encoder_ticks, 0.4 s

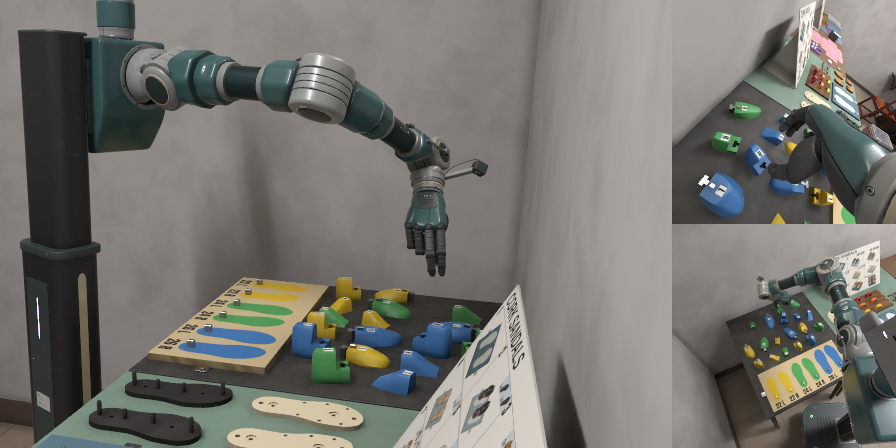R joints 26 90 -50 84 69 -96 156, 286 -644 177, 4 -12 -99, -92 -40 1, 53, tips 15 13 124, 24 81 125, 6 81 125, -10 40 66, -22 39 60. Torso joints 746. Base. Camera -826 -1183 511, 80 56 -21, 58 -81 4
2339,3075,1483,3002,2838,951,3821,53,15,13,124,24,81,125,6,81,125,-10,40,66,-22,39,60,746,0,0,2048

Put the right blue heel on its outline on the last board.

2354,2917,1500,2758,2844,915,3944,52,15,13,124,24,81,125,6,81,125,-10,40,66,-21,39,60,746,0,0,2048
